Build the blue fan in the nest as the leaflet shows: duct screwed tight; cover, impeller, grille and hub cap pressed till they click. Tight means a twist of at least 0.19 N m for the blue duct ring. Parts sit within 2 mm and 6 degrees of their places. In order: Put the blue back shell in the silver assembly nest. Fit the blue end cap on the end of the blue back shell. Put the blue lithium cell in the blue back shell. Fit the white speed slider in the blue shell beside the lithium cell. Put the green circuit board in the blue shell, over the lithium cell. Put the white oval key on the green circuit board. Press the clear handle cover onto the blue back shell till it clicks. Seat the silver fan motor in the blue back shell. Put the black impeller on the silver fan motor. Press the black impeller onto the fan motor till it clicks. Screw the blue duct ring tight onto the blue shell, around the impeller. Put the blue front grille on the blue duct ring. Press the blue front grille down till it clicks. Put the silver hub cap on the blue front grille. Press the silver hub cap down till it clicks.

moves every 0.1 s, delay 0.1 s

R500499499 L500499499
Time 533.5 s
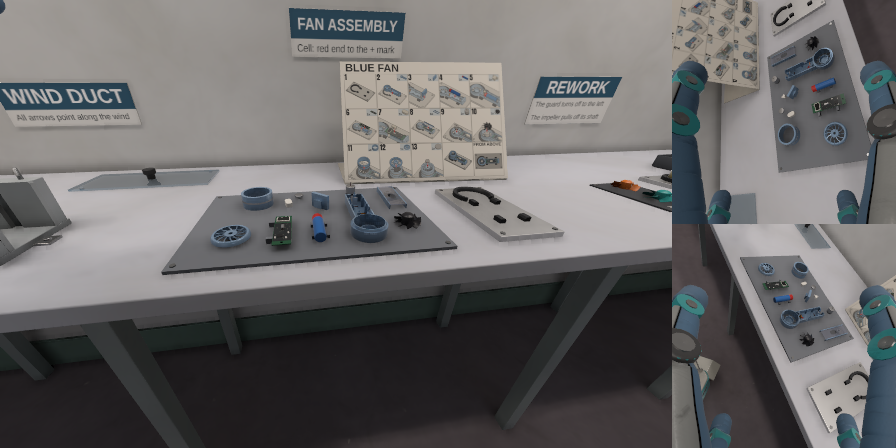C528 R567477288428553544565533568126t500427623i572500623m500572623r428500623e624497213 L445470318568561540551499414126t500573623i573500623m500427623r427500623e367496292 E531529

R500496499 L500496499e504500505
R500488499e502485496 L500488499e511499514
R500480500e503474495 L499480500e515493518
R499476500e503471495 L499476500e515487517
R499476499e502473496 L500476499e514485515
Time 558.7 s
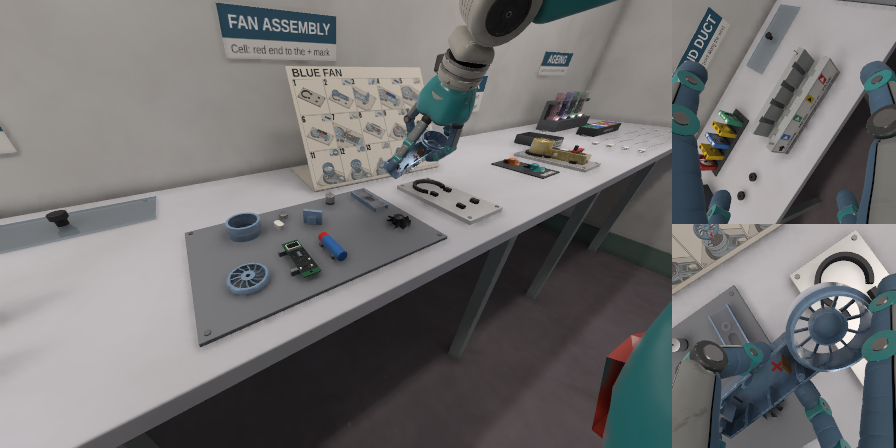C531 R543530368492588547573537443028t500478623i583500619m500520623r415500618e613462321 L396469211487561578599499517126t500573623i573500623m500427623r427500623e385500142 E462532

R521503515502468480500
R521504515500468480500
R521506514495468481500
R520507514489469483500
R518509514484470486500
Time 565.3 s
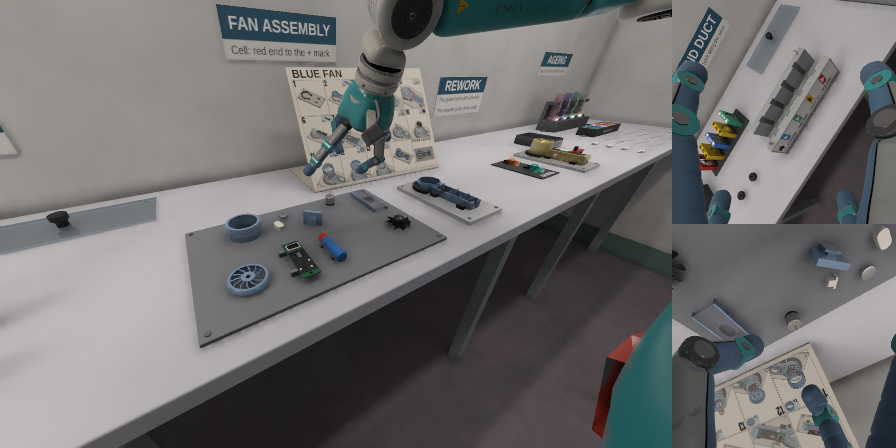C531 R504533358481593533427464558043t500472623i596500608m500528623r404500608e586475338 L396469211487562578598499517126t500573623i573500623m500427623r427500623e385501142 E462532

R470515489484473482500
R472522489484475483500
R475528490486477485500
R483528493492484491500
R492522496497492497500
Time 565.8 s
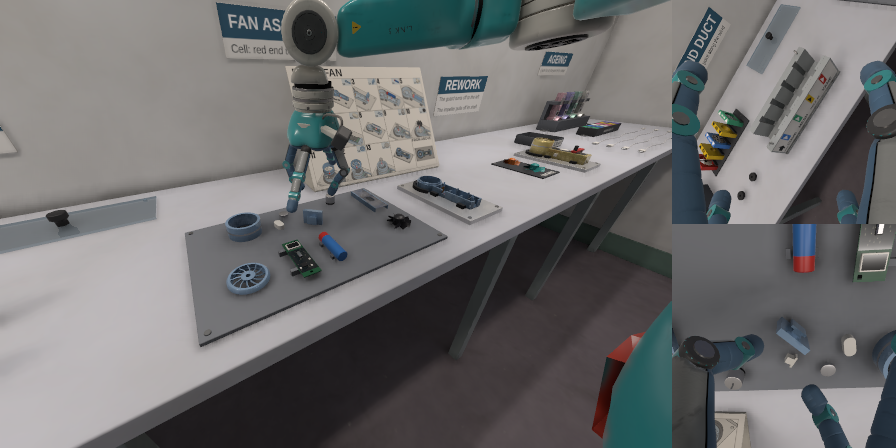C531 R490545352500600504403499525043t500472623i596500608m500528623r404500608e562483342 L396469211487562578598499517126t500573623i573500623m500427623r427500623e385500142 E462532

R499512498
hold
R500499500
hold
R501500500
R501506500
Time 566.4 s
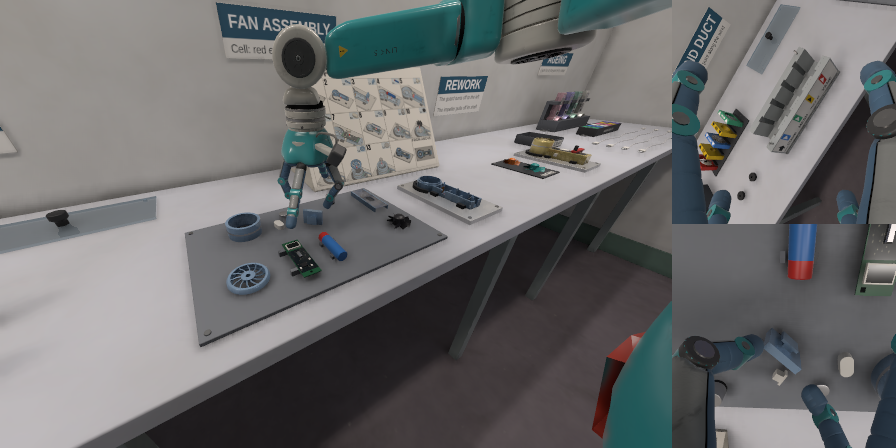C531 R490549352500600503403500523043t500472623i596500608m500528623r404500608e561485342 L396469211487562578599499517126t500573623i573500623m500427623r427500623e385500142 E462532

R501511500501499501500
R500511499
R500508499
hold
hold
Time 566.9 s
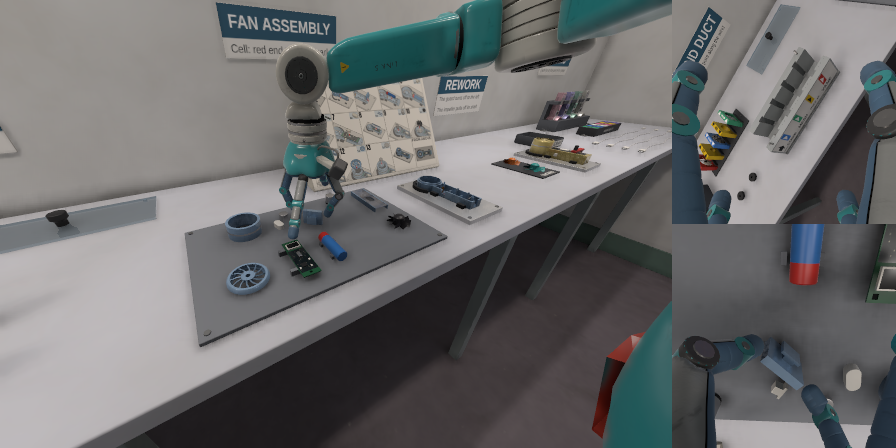C531 R490554352500600504403499522043t500472623i596500608m500528623r404500608e561487341 L396469211487561578599499517126t500573623i573500623m500427623r427500623e385500142 E462532

hold
Rt500505500m500496500
hold
Rt500505500m500496500
Rt500505500m500496500
Rt500505500m500496500
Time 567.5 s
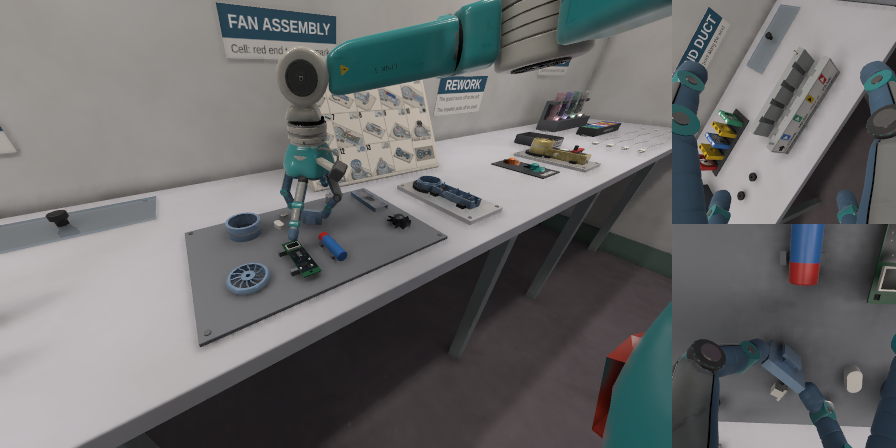C531 R490554352500600504403499522033t500478624i596500608m500525623r404500608e561487342 L396469211487561578599499517126t500573623i573500623m500427623r427500623e385500142 E462532

Rt500501500m500499500
Rt500513494i498500502m500481491r502500502
Rt500524485i495500504m500465477r504500503
Rt500532476m500457464r505500504
Rt500531477i495500504m500458466r505500504
R501494500i495500504r505500504
R502484500500502500500t500529479i495500504r505500504
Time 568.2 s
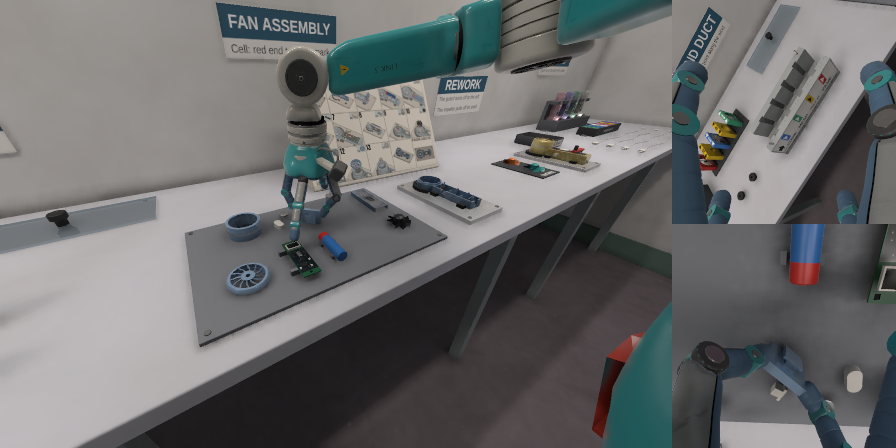C531 R490554352500600504403499522029t500481622i591500613m500523622r409500612e561487342 L396469211487561578599499517126t500573623i573500623m500427623r427500623e385500142 E462532

R508472501502507502500i494500504r506500504
R519461502506514506500i494500504r506500504
R529461503511521511500i494500504r506500504
R533468503514525516500i494500503r506500503
R535475502515526518500i495500503r506500503
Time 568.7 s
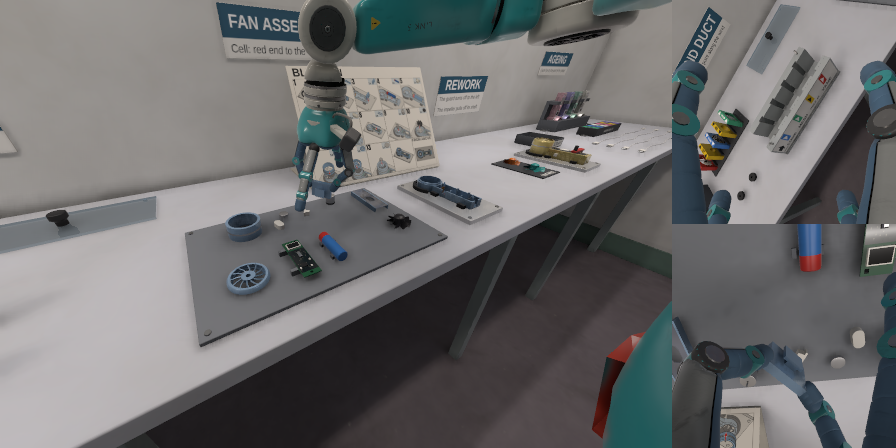C531 R497539353492599514409487540029t500481622i584500618m500523622r416500617e573479342 L396469211487562578599499517126t500573623i573500623m500427623r427500623e385500142 E462532

R537480503514528518500r506500503
R540484504509531516500i496500502r505500502
R543486505503533514500i498500501r504500502
R545489507498534512500
R546492507496535511500t500529480i499500500m500457466
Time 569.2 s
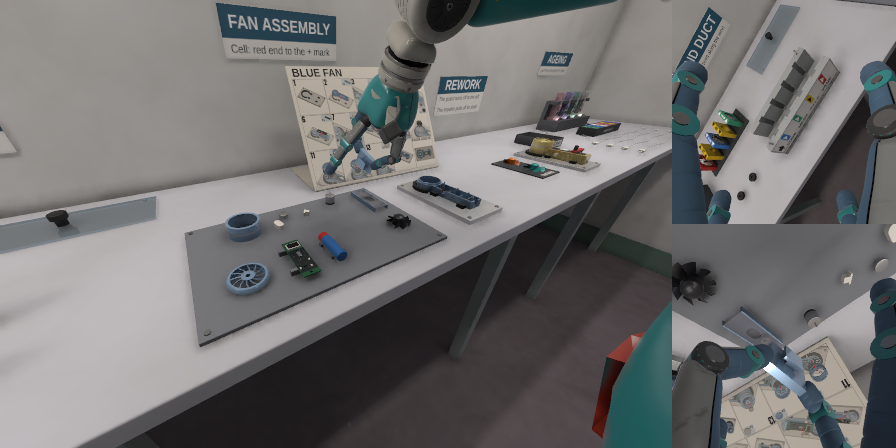C531 R517529356480589542451454574029t500481622i578500621m500523622r424500621e599469332 L396469211487561578599498517126t500573623i573500623m500427623r427500623e385500142 E462532

R547495507496535510500
R546497507496535510500
R546500507496535511500i498500501
R546503507496535511500
R545506507493535509500
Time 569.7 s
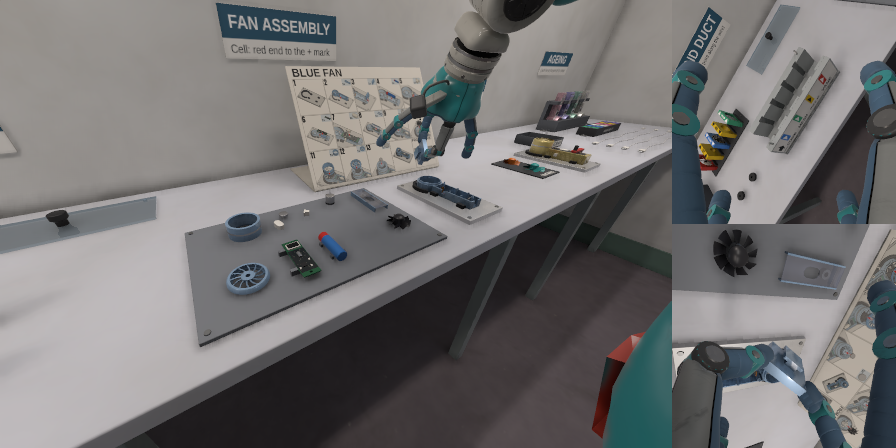C531 R545528360492589545521457588029t500481622i576500621m500523622r425500622e615454317 L396469211487561578599499517126t500573623i573500623m500427623r427500623e385500142 E462532

R541508507487533506500
R538511508482530505500
R535513508477528504500
R532519507476526503500
R530526506477524502500
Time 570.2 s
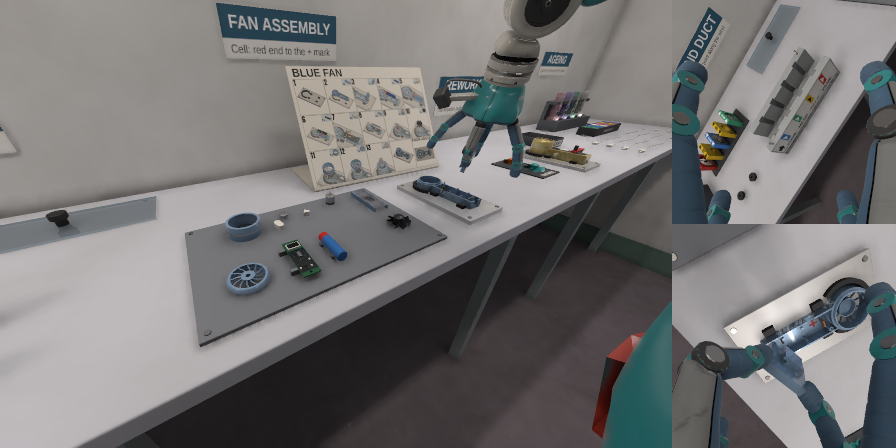C531 R566534363502598517571486569029t500481622i575500622m500523622r425500622e617452315 L396469211487561578599499517126t500573623i573500623m500427623r427500623e385500142 E462532

R524529504484519501500
R514526502493511501500
R506518500498505500500
hold
hold
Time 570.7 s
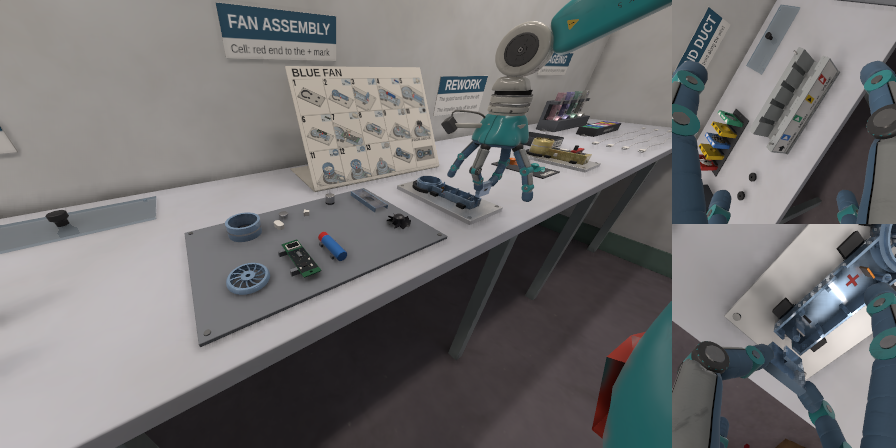C531 R574547364502600497586500551029t500481622i575500622m500523622r425500622e616459318 L396469211487561578599499517126t500573623i573500623m500427623r427500623e385500142 E462532

hold
hold
R498501499
R497503498501499499500
R498504499
hold
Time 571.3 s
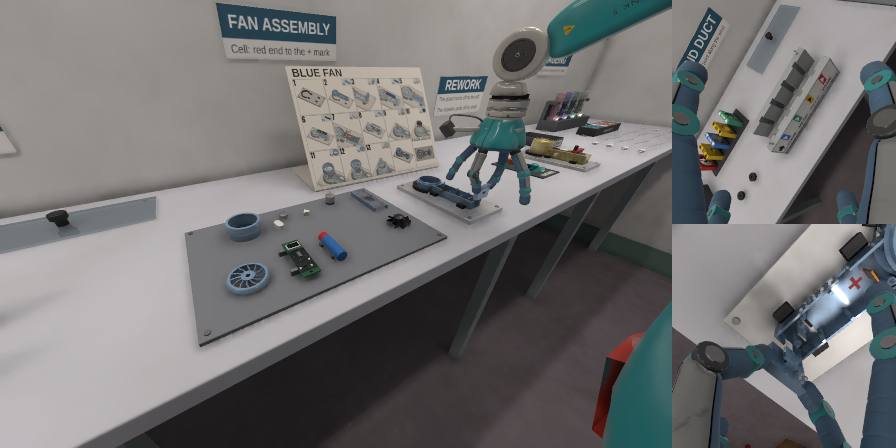C531 R573548364503600498586499552029t500481622i575500622m500523622r425500622e615460319 L396469211487561578599499517126t500573623i573500623m500427623r427500623e385500142 E462532

R501500500
hold
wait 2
R500500500
R500501500500501500500
R500502499
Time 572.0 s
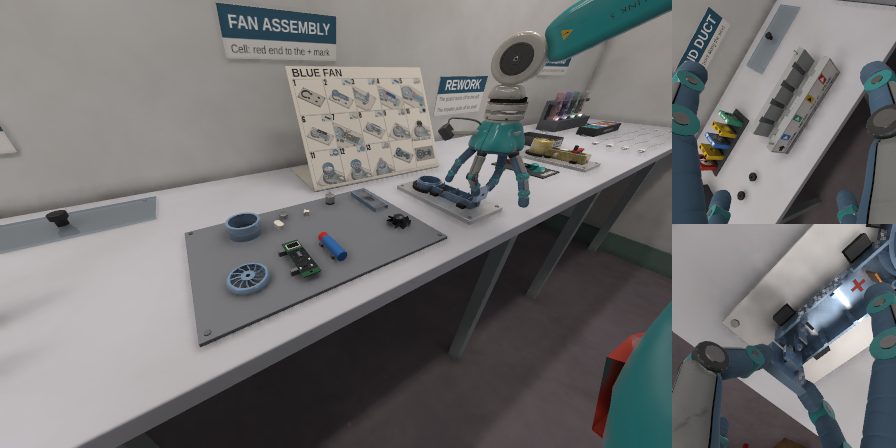C531 R573549364503600498586499551029t500481622i575500622m500523622r425500622e615460319 L396469211487561578599499517126t500573623i573500623m500427623r427500623e385500142 E462532

R501503499
R500504499
R500504500
R500506500
R500507500
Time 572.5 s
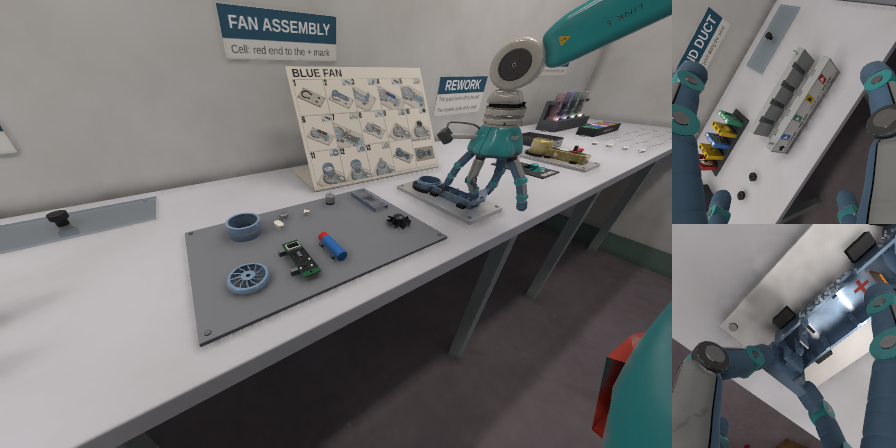C531 R573551364503600498586499551029t500481622i575500622m500523622r425500622e615461320 L396469211487561578599499517126t500573623i573500623m500427623r427500623e385500143 E462532

R500508500
R500509500
R500510500
R501511500
R500499501
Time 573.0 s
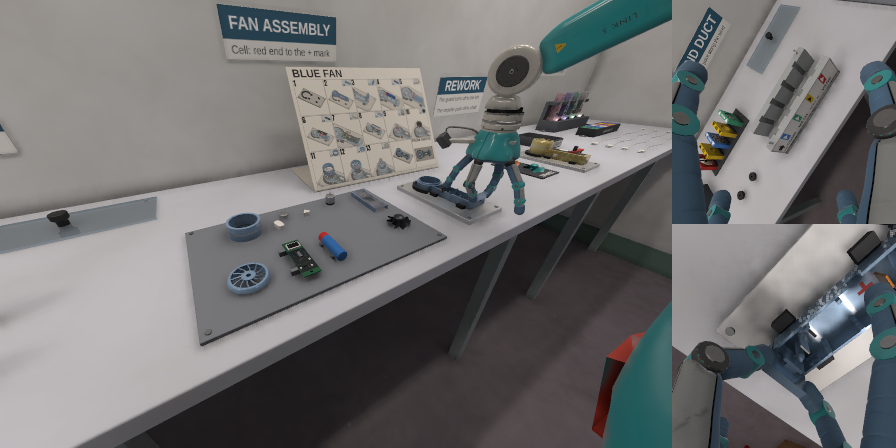C531 R573553364503600498586498551029t500481622i575500622m500523622r425500622e615463320 L396469211487561578599498517126t500573623i573500623m500427623r427500623e385501143 E462532

R500497500
Rm500457465
hold
hold
hold
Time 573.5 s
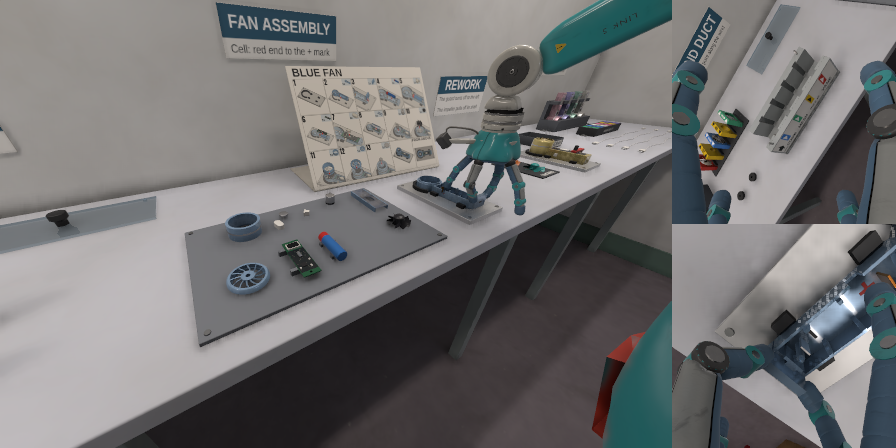C531 R573553364503600498586499551029t500481622i575500622m500523622r425500622e615462320 L396469211487561578599499517126t500573623i573500623m500427623r427500623e385500142 E462532

R500500500498499499500
R500502500497499499500
R500504500
R500507500499500500500
R500510500
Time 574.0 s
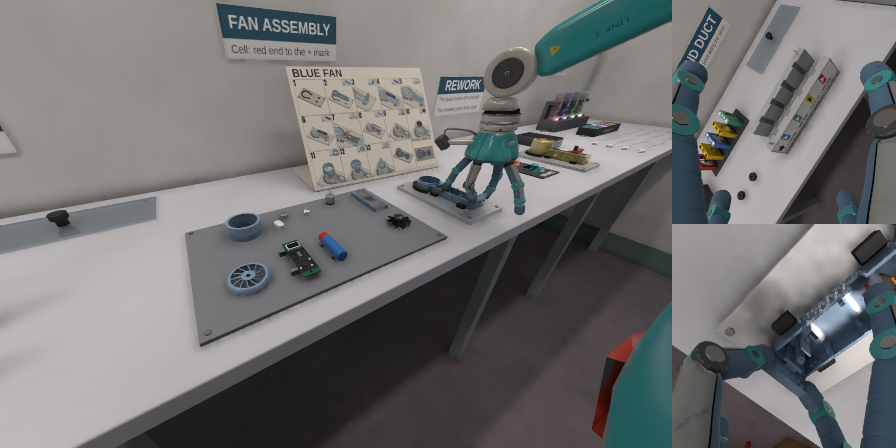C531 R573553364504600496586499551029t500481622i575500622m500523622r425500622e614464321 L396469211487561578599499517126t500573623i573500623m500427623r427500623e385501143 E462532

R500511499
R500512499
R500513499t500529479m500458467
hold
hold
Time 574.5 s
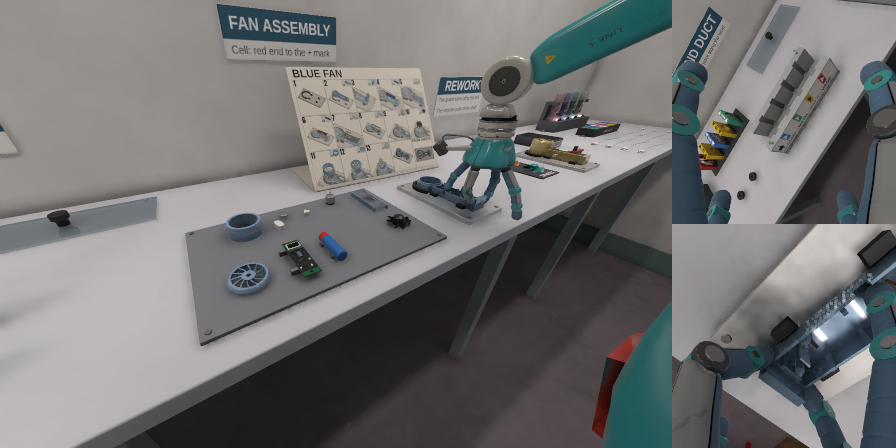C531 R573557365503600496586499551026t500482621i575500622m500522622r425500622e614466321 L396469211487562578599499517126t500573623i573500623m500427623r427500623e385501142 E462532

hold
hold
hold
R502501497t500522487m500466478
R502499497t500508497m500486495
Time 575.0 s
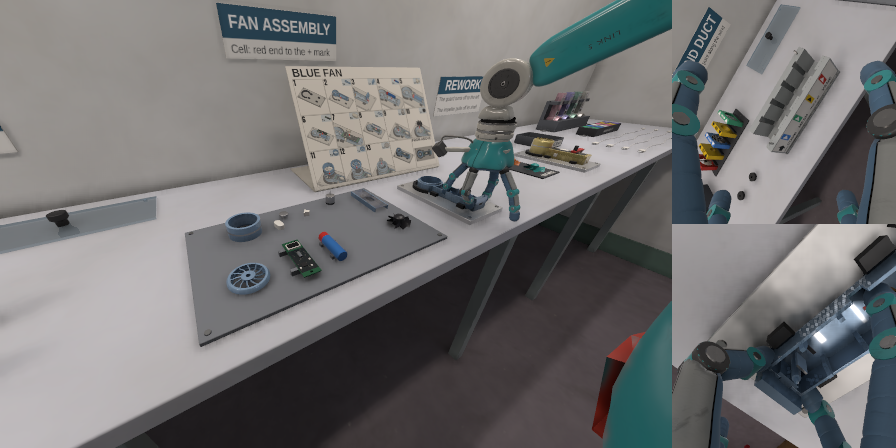C531 R573557365503600496586499551027t500482621i575500622m500522622r425500622e614466321 L396469211487561578599498517126t500573623i573500623m500427623r427500623e385500142 E462532

Rt500499500m500500501
R502499497t500498500m500502500
R502497497t500498499m500502499
R502494498t500498499m500502499
R501490499
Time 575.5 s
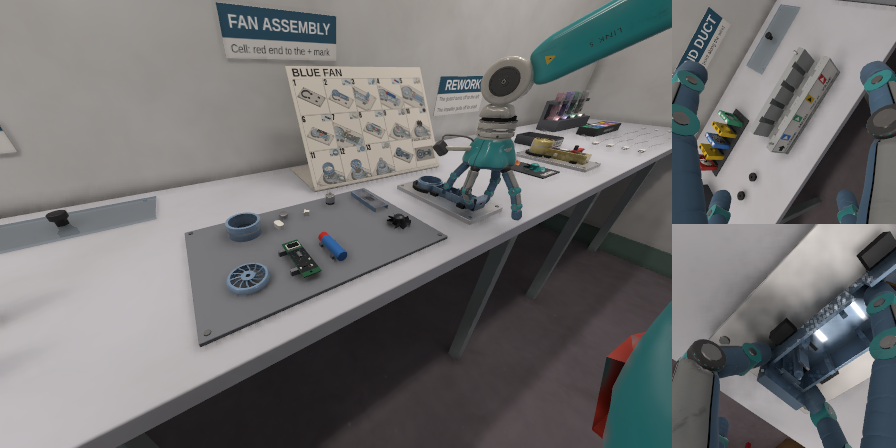C531 R573555364504600495586499551035t500478621i575500622m500526622r425500622e614465321 L396469211487561578599499517126t500573623i573500623m500427623r427500623e385500142 E462532

R500489499
R500492500
hold
Rt500499500i502500499r497500499
hold
R500498499t500499502i521500486m500498501r479500487
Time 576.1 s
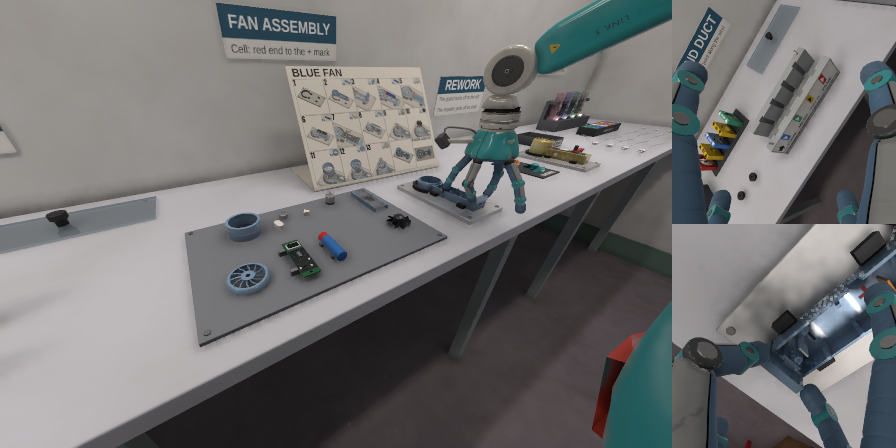C531 R573553364504600495586499551036t500477621i575500622m500527622r423500621e614463320 L396469211487561578599499517126t500573623i573500623m500427623r427500623e385500142 E462532

R499489499t500500502m500497501
R495479497502500500500
R484468492511500500500t500503501m500496500
R473463485521500501500t500504500m500495500
R463467480529500503500t500506498i501500500m500490497r500500499
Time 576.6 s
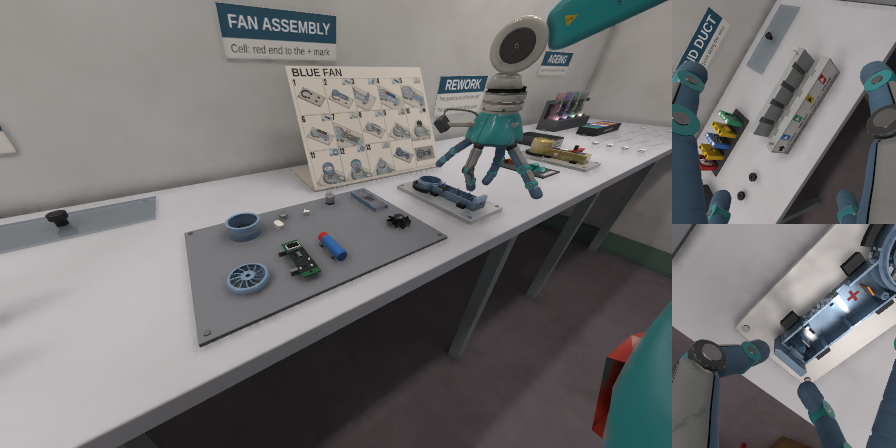C531 R567541361504599511586491551031t500478623i595500609m500523623r404500609e616455316 L396469211487562578599499517126t500573623i573500623m500427623r427500623e385500142 E462532

R456475476531499506500t500519490i498500502m500472485r503500503
R449482474522499509500t500504499i500500501m500494498r501500500
R445487473511499511500t500511495i496500503m500486492r503500503
R443492474503499510500t500490506i501500499m500514508r499500499
R443497473498499509500i501500499r497500497
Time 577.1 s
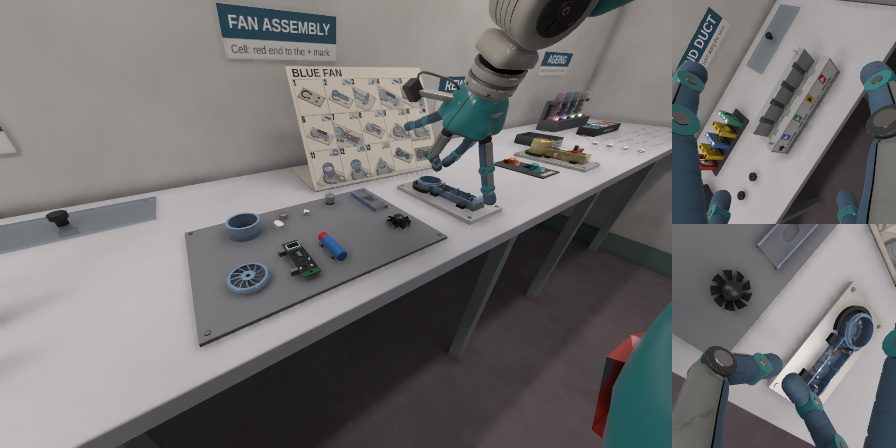C531 R539532349490590543587487548002t500490619i593500612m500506616r407500612e613460321 L396469211487561578599499517126t500573623i573500623m500427623r427500623e385500142 E462532

R443503473495499509500r497500497e466542531
R444508474492499507500r497500497
R446513477484500499500i503500497r498500498
R449519479475500491500r498500498
R454527481473500486500m500501500
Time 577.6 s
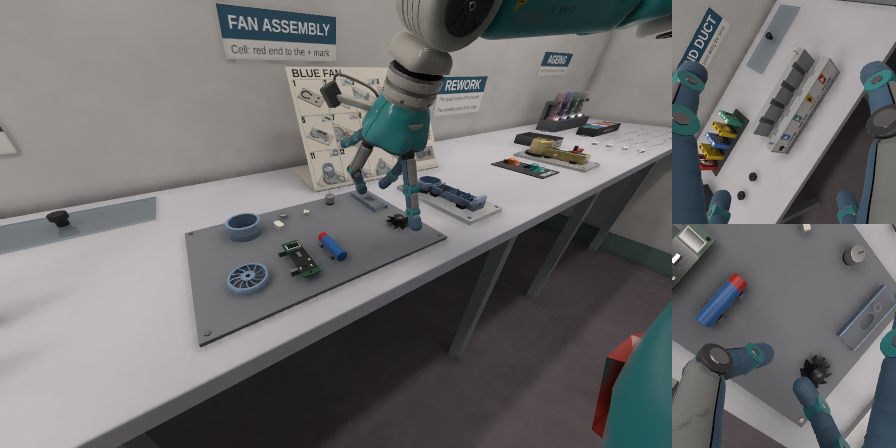C531 R510538336487597520587502549025t500481624i594500610m500519623r407500611e588483337 L396469211487561578598499517126t500573623i573500623m500427623r427500623e385501142 E462532

R463534483477500485500i502500498
R478532489487500490500r498500498
R491524494
R498513498r498500498
Rr496500496
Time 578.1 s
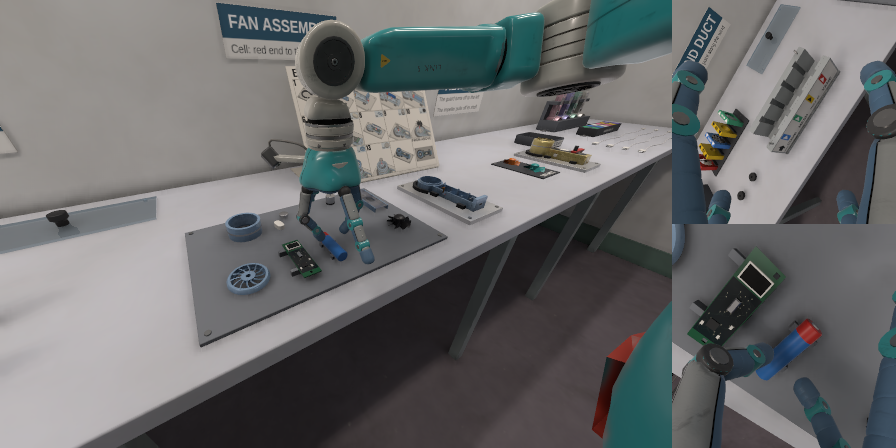C531 R499552331501600498587499549026t500481624i594500611m500520623r408500613e570494339 L396469211487561578599499517126t500573623i573500623m500427623r427500623e385501142 E462532

hold
hold
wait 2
R503500500500499501500
R504502501500498501500
R503507500
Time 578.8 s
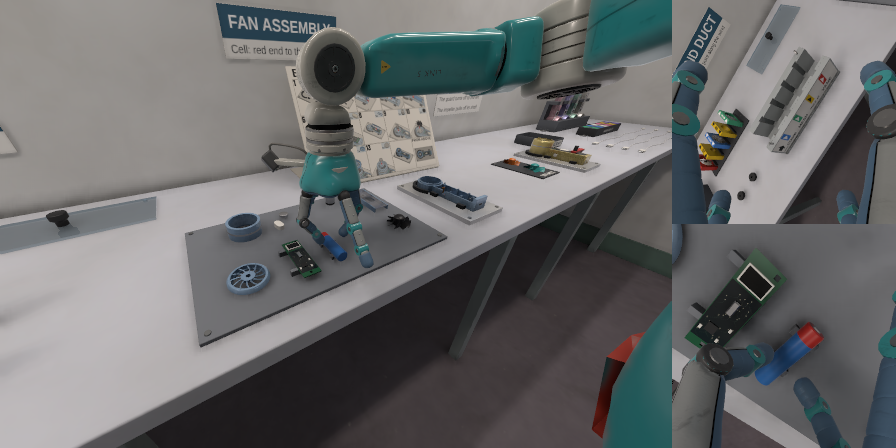C531 R500553331500600499587500549026t500481624i594500611m500520623r408500612e572494339 L396469211487561578599499517126t500573623i573500623m500427623r427500623e385501142 E462532

R501512499501499500500
R500512499
R501509500
hold
hold
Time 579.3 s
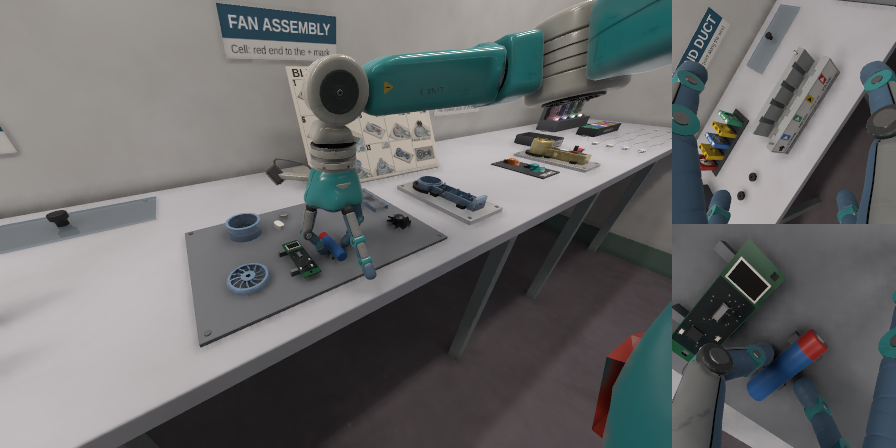C531 R500558331500600499586500551025t500481623i594500611m500520623r408500612e572496338 L396469211487561578599499517126t500573623i573500623m500427623r427500623e385501142 E462532

hold
Rt500506500m500494500
hold
Rt500506500
Rt500506500m500494500
Rt500501499m500494499
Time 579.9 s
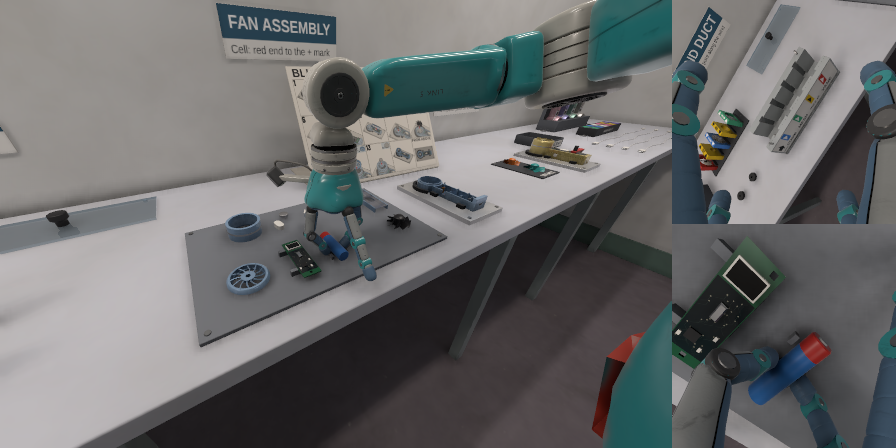C531 R500558331500600499586500551016t500486624i594500611m500515624r408500612e572496338 L396469211487561578599499517126t500573623i573500623m500427623r427500623e385501142 E462532

Rt500504497i502500498m500494497
Rt500508495i500500499m500488493r498500498
Rt500513493i497500502m500484490r501500501
R500494500i495500504r503500503
R501484500i495500503r504500503
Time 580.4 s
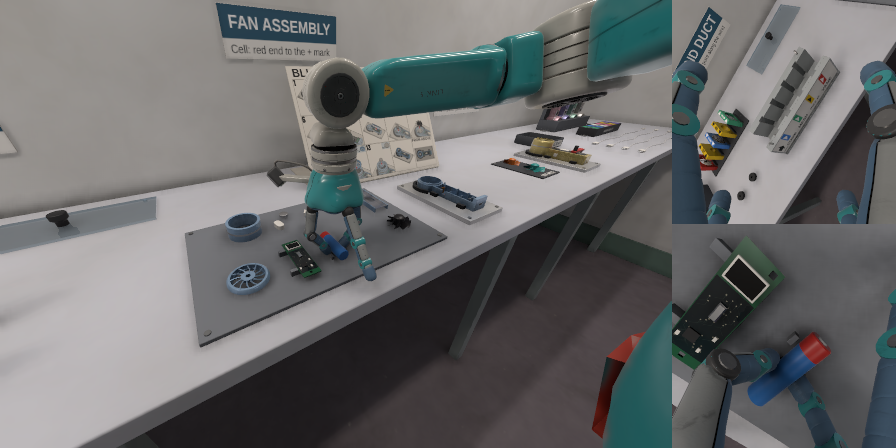C531 R500558331500600499586500551012t500487623i590500614m500512623r409500613e572496338 L396469211487561578599499517126t500573623i573500623m500427623r427500623e385501142 E462532

R508470505503500503500i497500502r504500503
R518457511508500507500i498500501r504500503
R530454517516500511500
R539460523526501514500
R545468527526501512500
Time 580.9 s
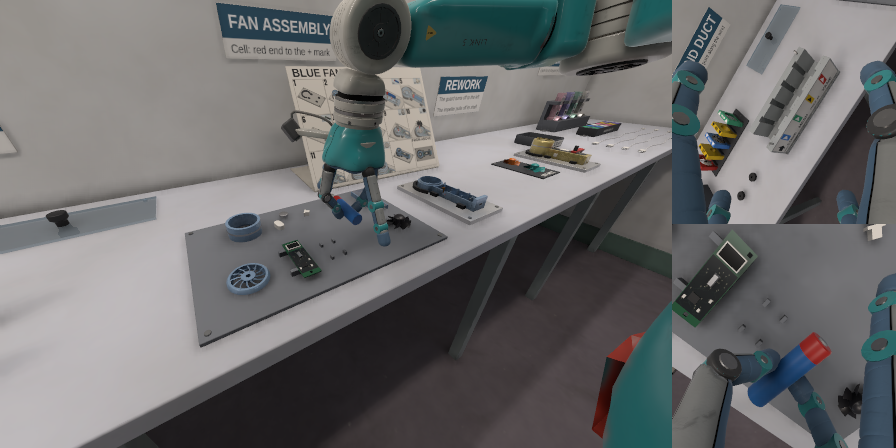C531 R509540337488598517586501551012t500487623i582500620m500513623r414500617e591482336 L396469211487562578599499517126t500573623i573500623m500427623r427500623e385501142 E462532

R549475530519500504500
R551483533512501497500
R552490535507502494500
R553496536504502492500
R554502536502502491500
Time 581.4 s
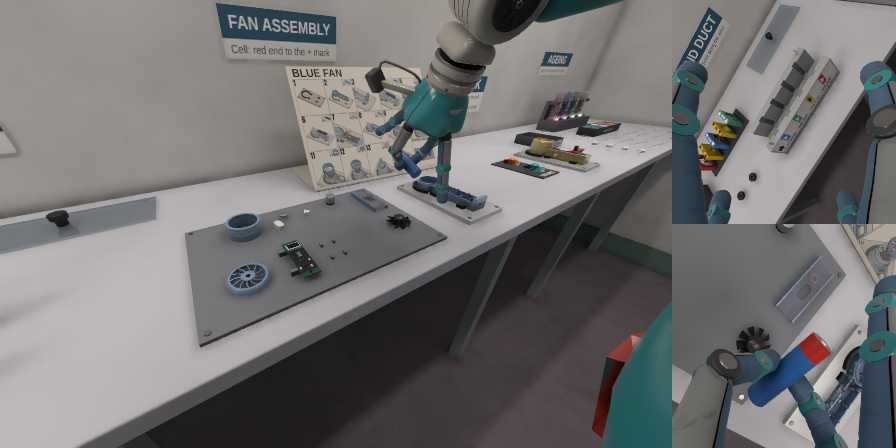C531 R536530355488589543587489548012t500487623i581500620m500513623r415500618e613461321 L396469211487561578599498517126t500573623i573500623m500427623r427500623e385501142 E462532

R553509535493501491500
R550515535480501492500
R544522532472501495500
R536530527470500498500
R526532518477499500500
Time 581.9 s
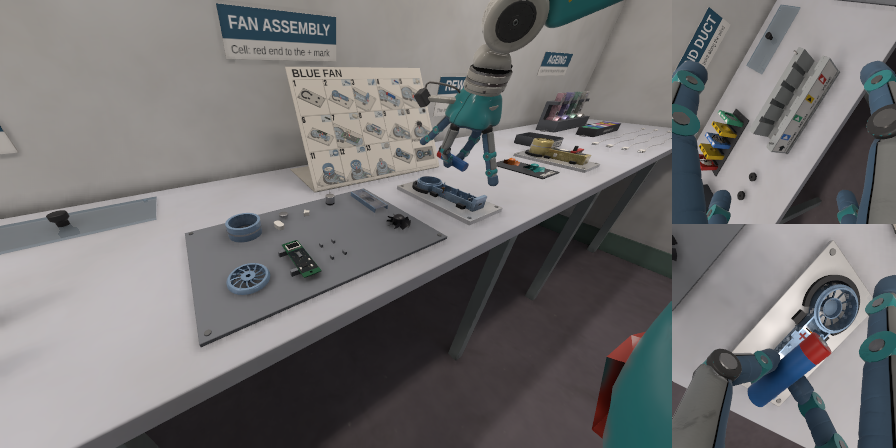C531 R562539372500599515586492550012t500487623i581500620m500513623r415500618e613462321 L396469211487561578599499517126t500573623i573500623m500427623r427500623e385501142 E462532

R514528509489499500500
R506519502
R502508500
hold
hold
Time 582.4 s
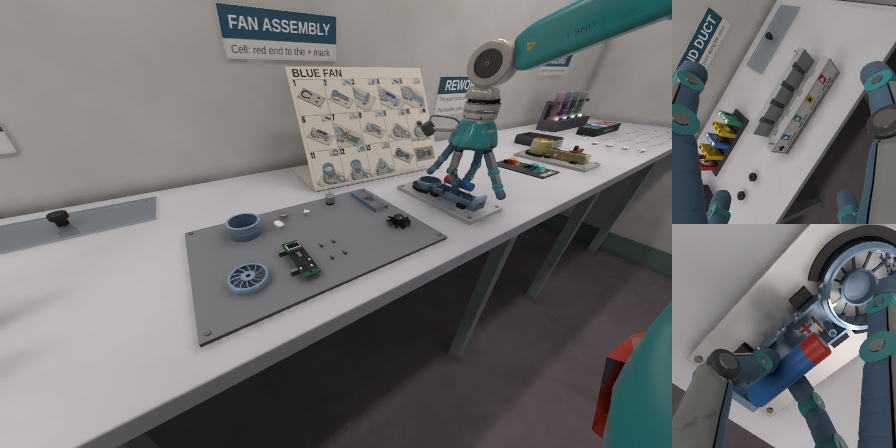C531 R568550375500600500586500551012t500487623i581500620m500513623r415500618e611468324 L396469211487561578599499517126t500573623i573500623m500427623r427500623e385501142 E462532

hold
R500502499500501500500e498497501
R499506499500502501500e498501502
R499505499
R501504499
hold
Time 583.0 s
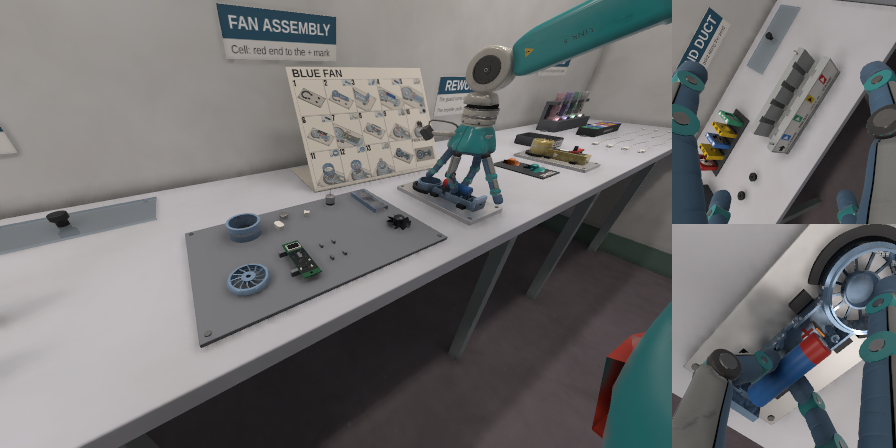C531 R567553375499600500587501550012t500487623i581500620m500513623r415500618e611469324 L396469211487561578599499517126t500573623i573500623m500427623r427500623e385501142 E462532

hold
hold
Rt500506497i502500499m500492496
Rt500500499i501500500m500499500
Rt500498500m500501500
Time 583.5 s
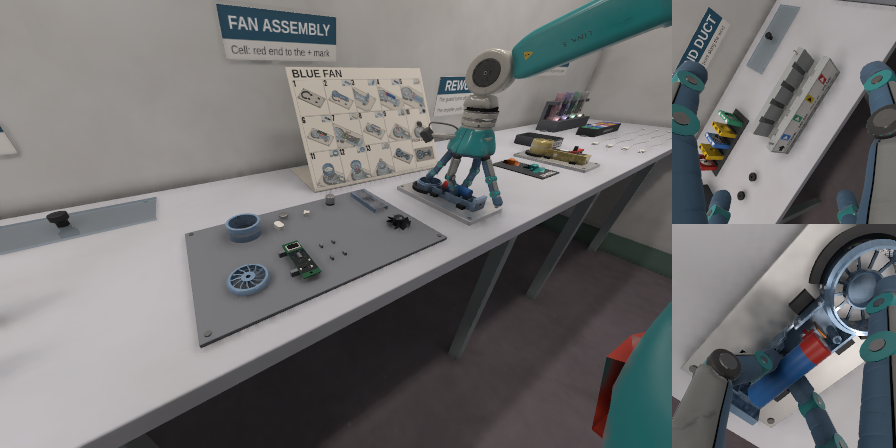C531 R568553375499600500587501550013t500487623i582500620m500513623r415500618e611469324 L396469211487561578599499517126t500573623i573500623m500427623r427500623e385501142 E462532

Rt500497500m500502500
Rt500497500m500503499
Rr499500500
Ri505500497m500502500r496500497
Rt500499500i509500494r493500495
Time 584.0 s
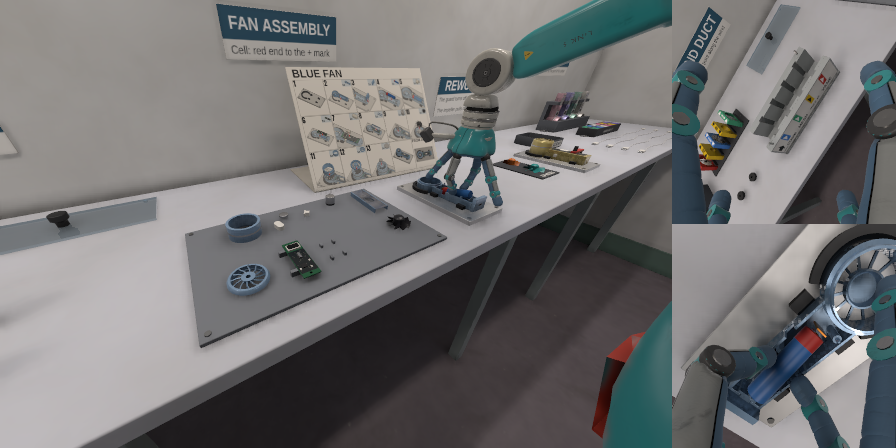C531 R568553375499600500587501550020t500483623i582500619m500517622r415500617e611469324 L396469211487561578599499517126t500573623i573500623m500427623r427500623e385501142 E462532

Ri508500495
Rm500501500r495500496
Ri505500496r496500497
Ri506500495r496500496
R500498500i506500495r495500496
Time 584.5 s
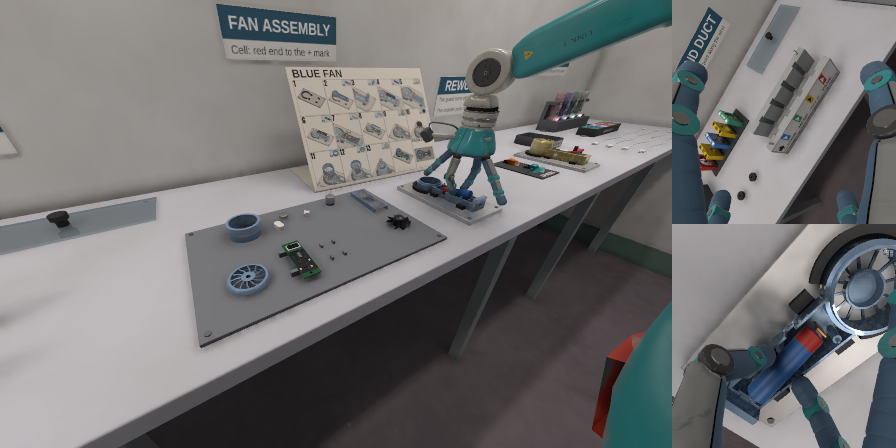C531 R568553375499600500587501550022t500482623i591500613m500517623r408500613e611469324 L396469211487561578599499517126t500573623i573500623m500427623r427500623e385501142 E462532

hold
hold
Ri501500499
Ri501500499r499500499
R501497498t500505500m500496500r499500499
R502493497500500499500
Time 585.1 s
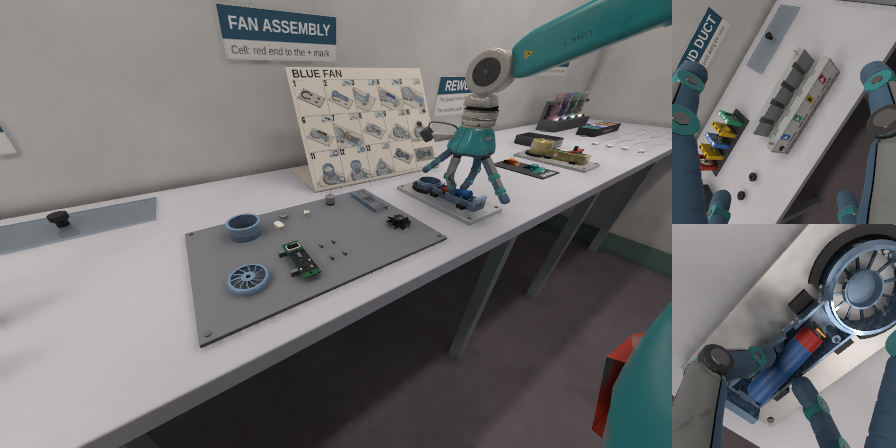C531 R568553375499600500587501550022t500482623i596500609m500518623r405500609e611469324 L396469211487561578599499517126t500573623i573500623m500427623r427500623e385501142 E462532

R502491497
R501493498t500505500m500496500
R500496499t500505500m500496500
Rt500505500m500496500
Rt500505500m500495500
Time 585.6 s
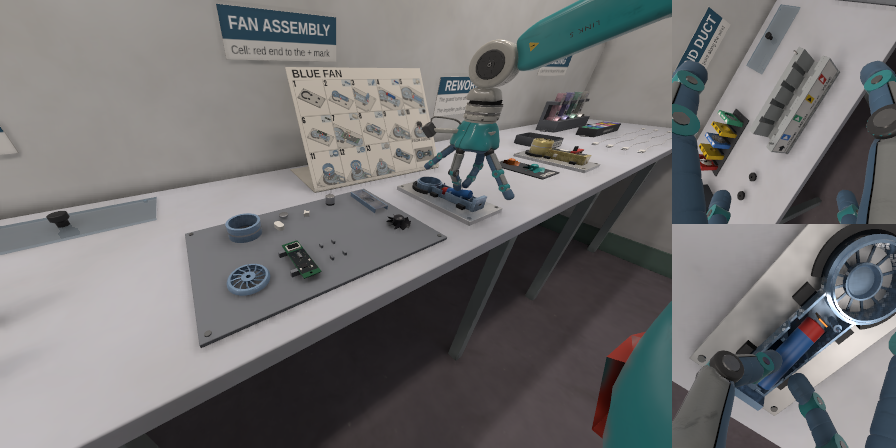C531 R568550374500600500587500550008t500490623i596500608m500512623r405500610e611467324 L396469211487561578599499517126t500573623i573500623m500427623r427500623e385501142 E462532

R501499500t500505500m500495500
R501501500t500505500m500495500
R501505499m500495500
R500507499m500495500
R501508499t500504497i499500501m500494496r499500499
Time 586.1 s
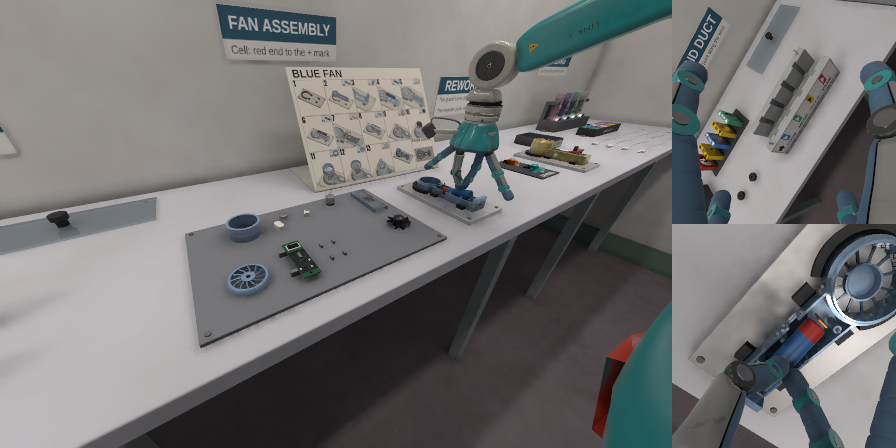C531 R568551374500600500587500550000t500495624i596500608m500508624r405500610e611468324 L396469211487561578599499517126t500573623i573500623m500427623r427500623e385501143 E462532

R501511499t500506496i497500503m500491494r501500501
R501514498i496500504r502500502
R501516498r503500502
R502517498i497500502r503500502
R503517498
